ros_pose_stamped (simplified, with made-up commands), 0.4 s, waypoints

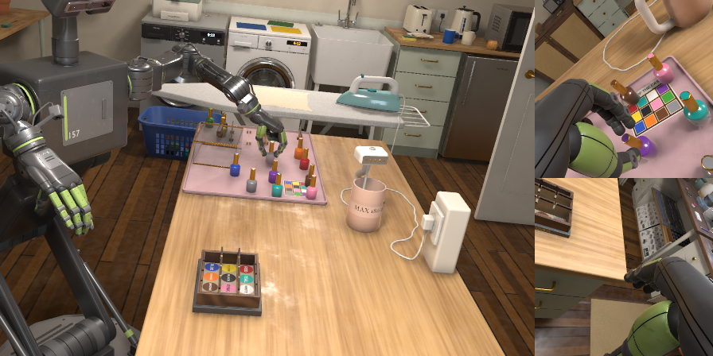R 386 -312 1058, 1 0 -100, 99 15 1, 96, tips 15 -12 123, 21 106 124, 4 106 125, -13 107 122, -28 104 102. L 348 497 955, 8 4 -100, -81 -57 -9, 21, tips 15 -29 124, 24 -65 125, 7 -65 125, -10 -41 66, -22 -39 60. Base. Camera 1207 -950 1626, -47 78 -41, 83 55 11
right_pose: {position: {x: 0.3858, y: -0.3120, z: 1.0581}, orientation: {x: 0.654, y: 0.757, z: 0.002, w: 0.001}}
right_gripper: {position: 0.0960}
right_thumb: {thumb_x: 0.0150, thumb_y: -0.0120, thumb_z: 0.1231}
right_index: {index_x: 0.0211, index_y: 0.1056, index_z: 0.1242}
right_middle: {middle_x: 0.0040, middle_y: 0.1063, middle_z: 0.1253}
right_ring: {ring_x: -0.0125, ring_y: 0.1067, ring_z: 0.1216}
right_little: {little_x: -0.0281, little_y: 0.1044, little_z: 0.1022}
left_pose: {position: {x: 0.3477, y: 0.4965, z: 0.9548}, orientation: {x: -0.887, y: 0.460, z: -0.023, w: 0.037}}
left_gripper: {position: 0.0212}
left_thumb: {thumb_x: 0.0146, thumb_y: -0.0287, thumb_z: 0.1242}
left_index: {index_x: 0.0235, index_y: -0.0648, index_z: 0.1251}
left_middle: {middle_x: 0.0065, middle_y: -0.0649, middle_z: 0.1254}
left_ring: {ring_x: -0.0097, ring_y: -0.0406, ring_z: 0.0659}
left_little: {little_x: -0.0216, little_y: -0.0390, little_z: 0.0595}
base: {forward: 0.0000, left: 0.0000, turn_left: 0.000}

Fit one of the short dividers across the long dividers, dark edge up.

right_pose: {position: {x: 0.3851, y: -0.3118, z: 1.0582}, orientation: {x: 0.654, y: 0.757, z: 0.002, w: 0.002}}
right_thumb: {thumb_x: 0.0149, thumb_y: -0.0120, thumb_z: 0.1231}
left_pose: {position: {x: 0.2709, y: 0.6195, z: 0.9540}, orientation: {x: -0.887, y: 0.460, z: -0.023, w: 0.037}}
left_gripper: {position: 0.0204}
left_thumb: {thumb_x: 0.0146, thumb_y: -0.0288, thumb_z: 0.1242}
left_index: {index_x: 0.0235, index_y: -0.0649, index_z: 0.1250}
left_middle: {middle_x: 0.0066, middle_y: -0.0643, middle_z: 0.1248}
left_ring: {ring_x: -0.0097, ring_y: -0.0406, ring_z: 0.0660}
left_little: {little_x: -0.0214, little_y: -0.0391, little_z: 0.0595}
base: {forward: 0.0000, left: -0.0001, turn_left: 0.000}
